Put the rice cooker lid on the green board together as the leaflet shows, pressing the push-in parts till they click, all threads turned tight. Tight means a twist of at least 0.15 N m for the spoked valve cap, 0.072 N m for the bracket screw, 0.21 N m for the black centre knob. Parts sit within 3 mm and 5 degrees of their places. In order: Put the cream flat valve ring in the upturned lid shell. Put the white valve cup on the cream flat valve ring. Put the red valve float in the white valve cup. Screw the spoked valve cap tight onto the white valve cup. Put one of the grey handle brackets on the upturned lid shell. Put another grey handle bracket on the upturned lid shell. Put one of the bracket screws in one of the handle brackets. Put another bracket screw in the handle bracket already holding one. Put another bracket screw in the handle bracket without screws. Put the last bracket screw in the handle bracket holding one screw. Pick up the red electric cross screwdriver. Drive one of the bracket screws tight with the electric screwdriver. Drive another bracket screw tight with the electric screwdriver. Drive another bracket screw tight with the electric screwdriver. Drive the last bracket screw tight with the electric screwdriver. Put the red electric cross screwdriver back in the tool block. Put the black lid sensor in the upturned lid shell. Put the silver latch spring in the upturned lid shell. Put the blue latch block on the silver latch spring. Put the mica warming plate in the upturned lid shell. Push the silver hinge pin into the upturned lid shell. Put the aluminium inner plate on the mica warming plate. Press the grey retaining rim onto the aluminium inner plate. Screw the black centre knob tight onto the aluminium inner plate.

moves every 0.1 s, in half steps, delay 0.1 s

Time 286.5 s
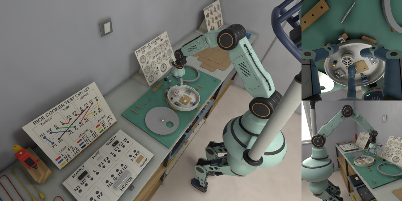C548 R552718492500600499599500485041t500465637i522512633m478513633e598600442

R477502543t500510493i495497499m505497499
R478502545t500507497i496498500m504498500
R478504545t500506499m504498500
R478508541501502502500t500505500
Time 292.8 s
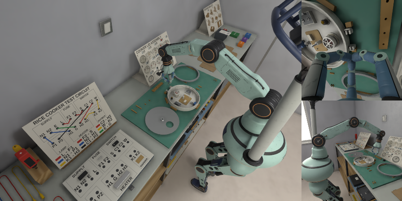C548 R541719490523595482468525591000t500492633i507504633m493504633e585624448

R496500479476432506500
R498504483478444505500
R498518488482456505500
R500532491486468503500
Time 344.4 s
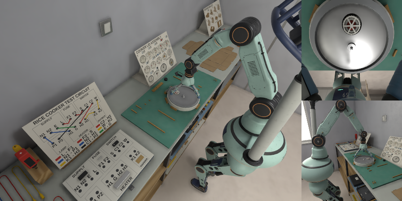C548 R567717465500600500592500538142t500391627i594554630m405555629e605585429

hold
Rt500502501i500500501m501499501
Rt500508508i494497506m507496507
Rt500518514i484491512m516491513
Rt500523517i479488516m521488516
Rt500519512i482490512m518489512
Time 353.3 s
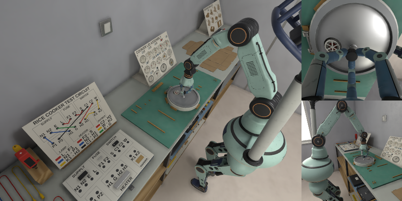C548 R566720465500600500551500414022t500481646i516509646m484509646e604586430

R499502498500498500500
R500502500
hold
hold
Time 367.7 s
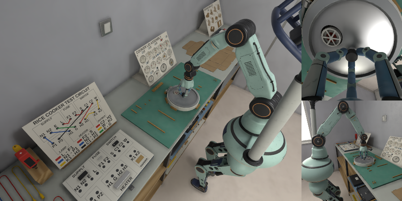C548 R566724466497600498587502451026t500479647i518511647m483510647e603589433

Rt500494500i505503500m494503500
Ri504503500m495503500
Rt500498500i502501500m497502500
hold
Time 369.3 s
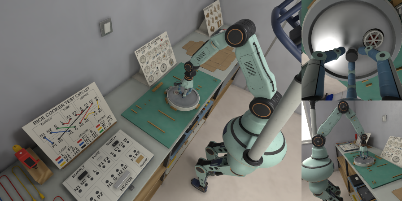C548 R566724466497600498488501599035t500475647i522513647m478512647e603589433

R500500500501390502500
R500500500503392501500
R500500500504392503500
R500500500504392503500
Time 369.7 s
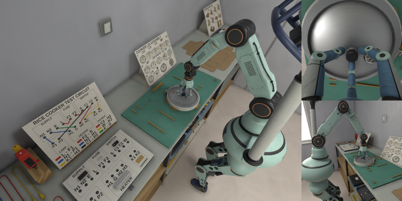C548 R566724466497600498419499558035t500475647i522513647m478512647e603589433

R500500500504392503500
R500500500503392501500
R500500500503392501500
R500500500504390503500
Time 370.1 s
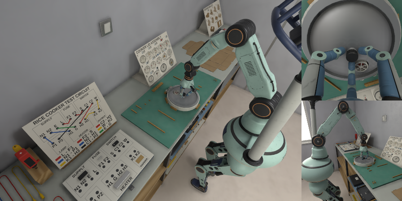C548 R566724466497600498402497480035t500475647i522513647m478512647e603589433

R500500500504390503500
R500500500504392503500
R500500500504392503500
R500500500503392501500
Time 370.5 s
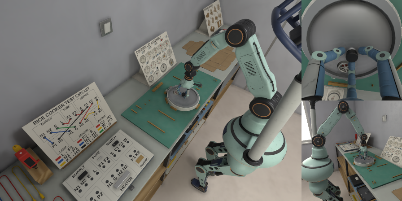C548 R566724466497600498448496414035t500475647i522513647m478512647e603589433

R500500500503392501500
R500500500504390503500
R500500500504390503500
R500500500504392503500
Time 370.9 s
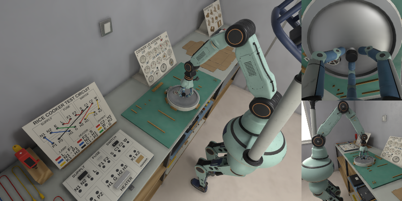C548 R566724466497600498529499404035t500475647i522513647m478512647e603589433

R500500500503418501500t500506500i495497500m505497500
R500498500501460502500
Rt500506500i495497500m505497500
R500500500500500500500t500501499i494497499m505497499
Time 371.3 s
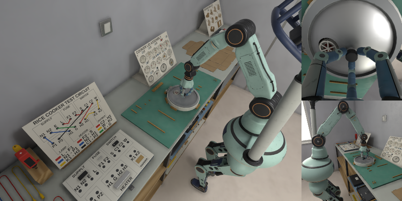C548 R566724466497600498554500416026t500479648i518510647m482510647e603589433

Ri494497499m501500499
Rt500505498i496498498m504498498
Rt500511496i490494495m511494495
Rt500514495i486492492m515491493
R500500500500524500500
R502500499497568499500m514492493
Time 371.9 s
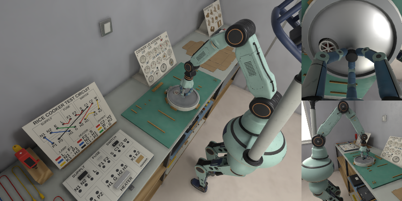C548 R566724466497600498552500414022t500481647i516509647m484509647e603589433

R502500499496598497500
R500500500496608497500t500513494i485492492m514491492
R500500500496608497500t500514494i483491491m516489491
R502500499496608497500t500516493i481490489m518488489
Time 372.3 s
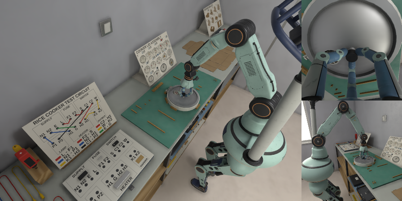C548 R566724466497600498482497402021t500481647i516509647m484510647e603589433

R500500500496610497500i480490489m519487489
R499500498496610497500
R499500498496608497500
R500500500496608497500
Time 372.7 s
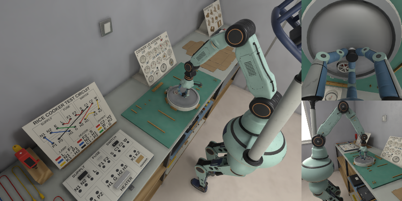C548 R566724466497600498415496448021t500481647i516509647m484510647e603589433

R500500500496606497500
R500500500496610497500
R500500500497610499500
R500500500497608499500
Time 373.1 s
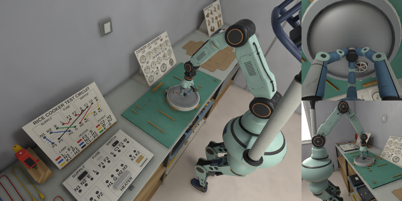C548 R566724466498600498404498527021t500482647i516509647m484510646e603589433

R500500500495608498500
R500500500495608498500
R500500500496608497500
R500500500497608499500
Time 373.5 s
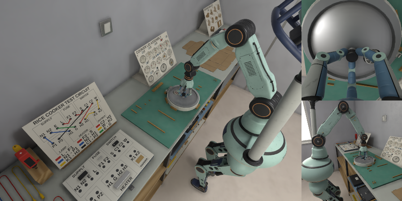C548 R566724466497600497455501589021t500481647i516509647m485509646e602589433

R500500500497608499500t500516492i479490487m517487489
R500500500496610497500
R500500500496610497500
R500500500496608497500
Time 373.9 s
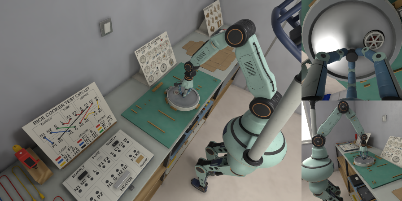C548 R566724466497600498545503589021t500481647i516509647m484509646e602589433

R500500500497606499500
R500500500497608499500
R502500499496610497500
R502500499496610497500
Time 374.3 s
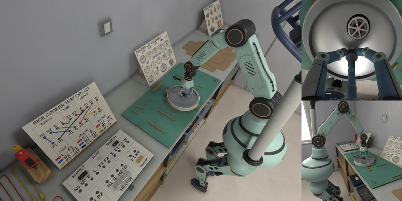C548 R566724466497600497596504528021t500481647i516509646m484508646e603589433

R500500500496608497500
R500500500496608497500i480491489m518489490
R500500500499584498500
R502498499499540498500
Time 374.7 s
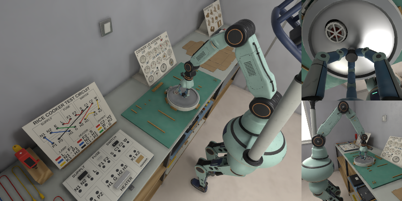C548 R566724466497600497591502460021t500481647i515509646m484509646e603589433

R502500499500510500500t500514494i484492491m516490491
R500500500t500512495i486493493m513492493
hold
Rt500506498i493496497m507496497
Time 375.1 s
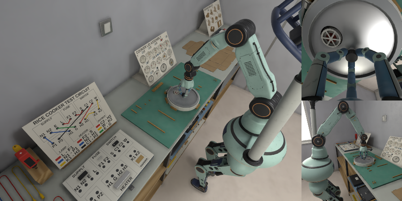C548 R566724466497600498587502451023t500480647i516510647m483509647e603589433

Rt500501500i499500500m501500500
Rt500498500i502501500m498501500
Rt500496500i503502500m497502500
Rt500494499i505503499m495503499
hold
Rt500498500
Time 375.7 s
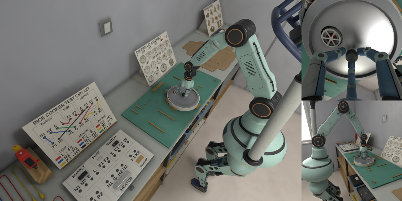C548 R566724466497600498587502451033t500475647i520512646m479512646e603589433

Rm499501500
R500500500500474500500
R500500500503432501500
R500500500504402503500
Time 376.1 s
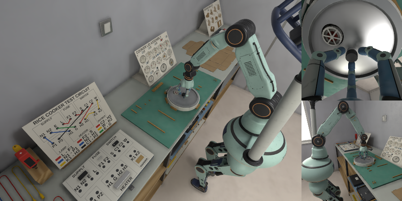C548 R566724466497600498596502473035t500475647i522513646m478513646e603589433

R500500500504392503500
R500500500503392501500
R500500500503390501500
R500500500502392504500
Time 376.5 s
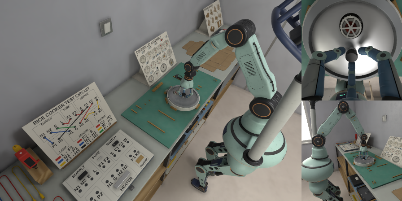C548 R566724466497600498579503561035t500475647i522513646m478513646e602589433

R500500500502394504500
R500500500504392503500
R500500500504392503500
R500500500504392503500
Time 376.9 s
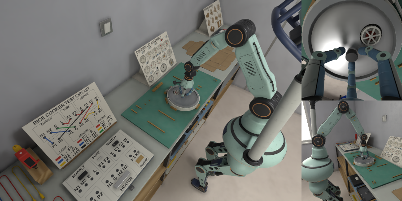C548 R566724466497600498519503598035t500475647i522513646m478513646e603589433

R500500500504392503500
R500500500503392501500
R500500500503392501500
R500500500504390503500
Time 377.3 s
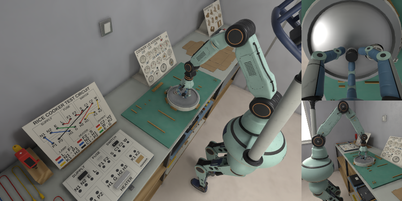C548 R566724466497600498433500574035t500475647i522513646m478513646e602589433

R500500500504390503500
R500500500503392501500
R500500500503392501500
R500500500504392503500
